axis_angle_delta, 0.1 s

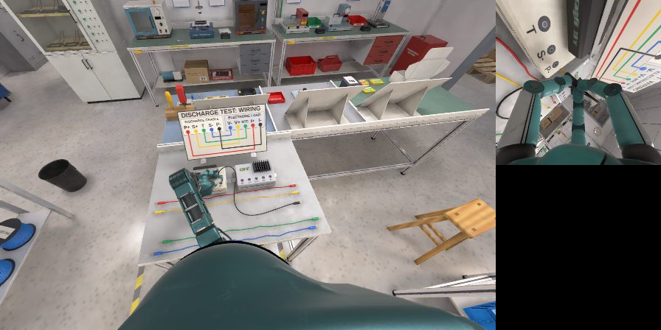R 570 2 115, 59 -60 -54, 38 -39 84, 7, tips 0 -21 153, 6 4 149, -6 4 149. Base. Camera 102 -19 791, 59 -15 -79, -25 -97 0

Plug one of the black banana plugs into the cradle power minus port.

position: 0.1 0.1 -0.2; rotation: 0.86 0.51 0.00 0.7; gripper: 0.0; thumb: 0.0 0.0 0.0; index: -0.7 -0.5 -0.4; middle: 0.6 -0.5 -0.4
base: 0.0 0.0 0.0
